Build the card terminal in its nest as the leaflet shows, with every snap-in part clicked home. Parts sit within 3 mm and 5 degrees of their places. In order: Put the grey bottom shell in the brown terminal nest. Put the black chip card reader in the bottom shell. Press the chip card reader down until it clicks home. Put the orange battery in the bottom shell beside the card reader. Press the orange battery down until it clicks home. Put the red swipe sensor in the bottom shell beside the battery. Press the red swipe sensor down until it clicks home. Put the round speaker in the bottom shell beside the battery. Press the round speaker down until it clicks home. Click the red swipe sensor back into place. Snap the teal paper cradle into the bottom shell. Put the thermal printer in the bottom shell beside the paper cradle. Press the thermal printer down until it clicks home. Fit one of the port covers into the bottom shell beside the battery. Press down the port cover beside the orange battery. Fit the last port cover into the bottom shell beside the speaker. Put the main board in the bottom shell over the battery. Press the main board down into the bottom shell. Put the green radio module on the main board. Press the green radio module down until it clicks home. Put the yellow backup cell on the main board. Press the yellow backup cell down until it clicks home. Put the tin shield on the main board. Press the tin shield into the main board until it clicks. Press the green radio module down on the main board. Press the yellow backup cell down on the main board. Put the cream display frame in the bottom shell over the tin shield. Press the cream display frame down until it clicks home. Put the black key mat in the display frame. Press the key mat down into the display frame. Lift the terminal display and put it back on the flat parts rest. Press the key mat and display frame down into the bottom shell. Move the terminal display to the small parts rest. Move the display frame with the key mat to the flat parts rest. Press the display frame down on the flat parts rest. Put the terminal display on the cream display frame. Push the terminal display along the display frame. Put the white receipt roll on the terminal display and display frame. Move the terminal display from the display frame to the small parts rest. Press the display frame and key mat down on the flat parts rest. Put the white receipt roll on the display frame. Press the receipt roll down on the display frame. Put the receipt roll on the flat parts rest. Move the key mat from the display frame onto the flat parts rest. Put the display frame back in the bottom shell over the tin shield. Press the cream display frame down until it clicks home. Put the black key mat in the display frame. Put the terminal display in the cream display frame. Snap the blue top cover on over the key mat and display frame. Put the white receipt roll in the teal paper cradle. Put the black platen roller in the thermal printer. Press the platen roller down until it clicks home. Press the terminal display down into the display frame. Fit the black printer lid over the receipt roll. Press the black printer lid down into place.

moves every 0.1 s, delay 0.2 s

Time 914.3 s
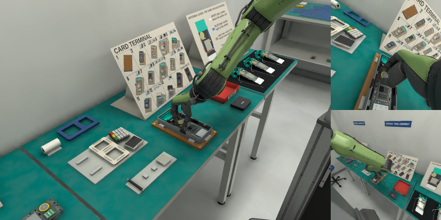C535 R514643437500600499433501574018t515529624i523563626m506563626r490542558e576556467

R501504500
hold
R500501499
hold
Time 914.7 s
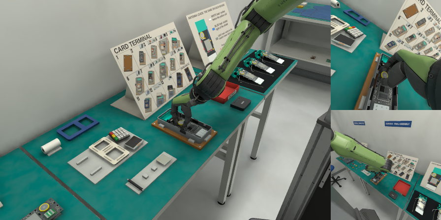C535 R514644437500600499433501574018t515529624i523563626m506563626r490542558e576557467

hold
hold
Rt500503499i500498499m500499499
Rt500499500i500499500m500499500
Rt500499500i500502500m500502500
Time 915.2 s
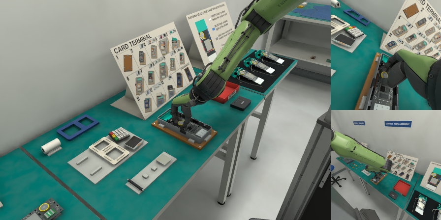C535 R514644437500600499433501574018t515529624i523563626m506563626r490542558e576558467

Rt500498500i500503500m500503500
Rt500497500i500504500m500505500
Rt500496500i500505500m500505500
Rt500498500i500503500r500499504
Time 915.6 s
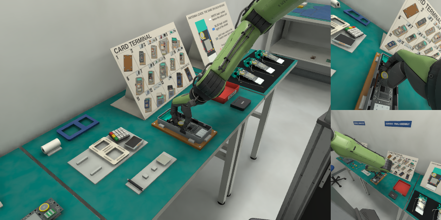C535 R514644437500600499433501574023t515527624i524565625m506565626r490542558e576558467

Rm500501500r500499505
Rr500499505
Rr500499504
Rr500499503
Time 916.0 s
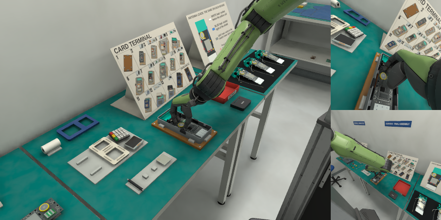C535 R514644437500600499433501574029t515524624i524569625m506569626r490541562e576558467

hold
Rr500500501
R500498500
R500495499
R500494499t500501500i500499500m500499500
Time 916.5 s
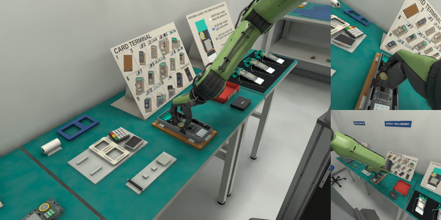C535 R514644437500600499433501574029t515524624i524569625m506569626r490540566e576558467

Rt501506499i500497499m500497499r500500499
Rt500503500i500496500m500496500r500500501
Rt500502500i500499500m500499500r500500501
Rt500505499i500497500m500497499r500500499
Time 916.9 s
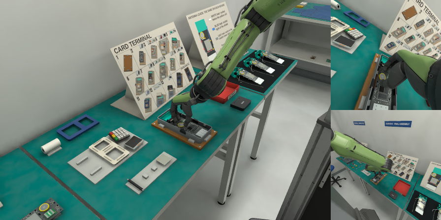C535 R514643437500600500433500574026t515526624i524568625m506568625r490540566e575556468

Rt500499500i500499500m500499500r500500499
Rt500503499i500498499m500497499
Rt500499501i500500501m500500501r500500501
Rt500502500i500499500m500499500
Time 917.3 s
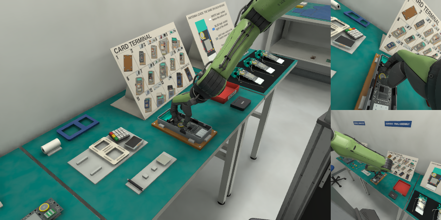C535 R514643437500600500433500574020t515529624i524564625m506564625r490540565e575556468

Rt500500501m500498501
Rt500504500i500495500m500495500
hold
Rt500504499i500499500m500498499
Rt500501500i500499500
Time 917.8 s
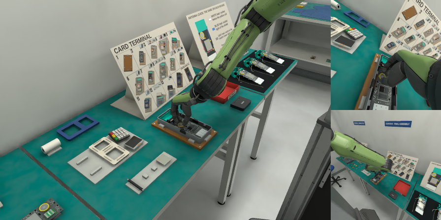C535 R514643437500600500433500574013t515532624i524561626m506560625r490540566e575556468

Rt500503500i500495500m500496500
hold
Rt500503500i500494499m500496500
Rt500503500i500494499m500495500
Rt500503500i500496500
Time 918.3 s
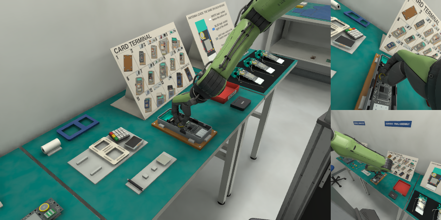C535 R514643437500600500433500574005t515536624i524556626m506556625r490540566e575556468

Rt500503500m500496500
Rt500503500i500499500
Rt500504500
Rt500501499i499498499
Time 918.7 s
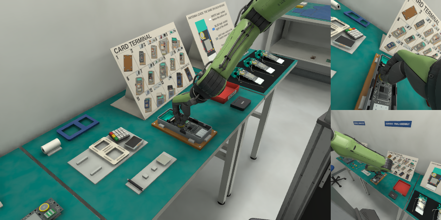C535 R514643437500600500433500574000t515539624i524551625m506551625r490540566e575556468

Rt500506498i499496499m500497499r500500498
Rt501510496i498494498m500495497r500500497
Rt501511496m500495497r500500497
R500501500r500500497e499501502
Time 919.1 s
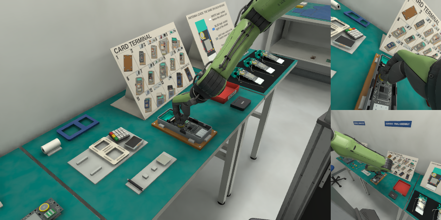C535 R514643437500600500433500574000t515541624i524550625m506550625r490540565e575556468

R500502500r500500497e499502502
R500503500500500500500r500500497e499503502
R500503500r500500497e499504501
R500504500r500501497e499504501
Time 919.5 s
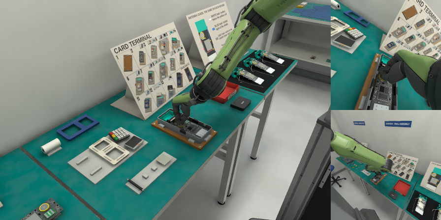C535 R514643437499600500433500574000t515542623i523550625m506549624r490540561e575557468

R500504499
R501504499r500501498e500504501
R500504500r500501498
R499500500t501509497e500500499
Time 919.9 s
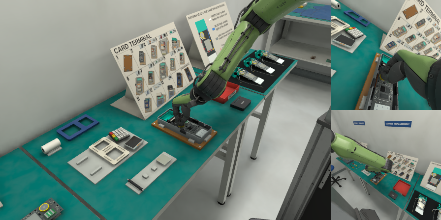C535 R514644437499600500433500574000t515542623i523550625m506549624r490541558e575558468

Rr500501499
hold
R501501500500500500500
hold
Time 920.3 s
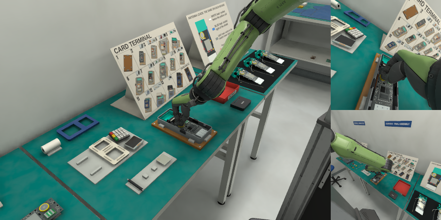C535 R514644437499600500433500574000t515542624i523550625m506549624r490543556e575558468

hold
hold
hold
hold
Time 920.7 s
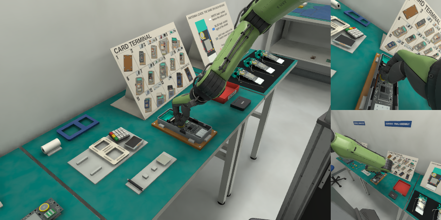C535 R514644437499600500433500574000t515542624i523550625m506549624r490543556e575558468

hold
hold
hold
hold
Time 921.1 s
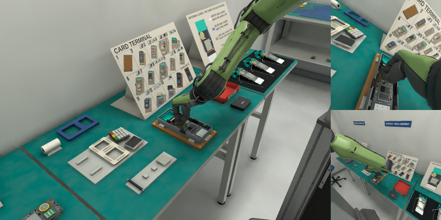C535 R514644437499600500433500574000t515542624i523550625m506549624r490543556e575558468

R500496500
R500489500e499490501
R499483500e500483499
R500483500e501483498
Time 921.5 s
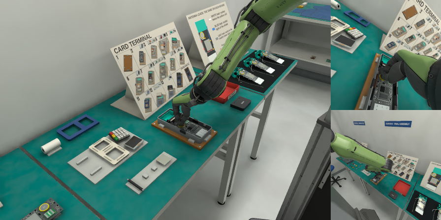C535 R514643437499600500433499574000t515542624i523550625m506549624r490543556e575558468

R500490499
hold
hold
hold
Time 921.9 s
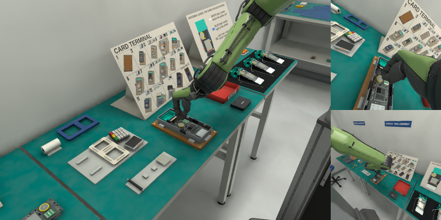C535 R514638436499600500433500574000t515542624i523550625m506549624r490543556e575552468

hold
R496497499500497500500
R491494498500493501500t501507497i499496498m499498498r500500501
R485492496500488501500t500498500i501506501m500506500r500499505
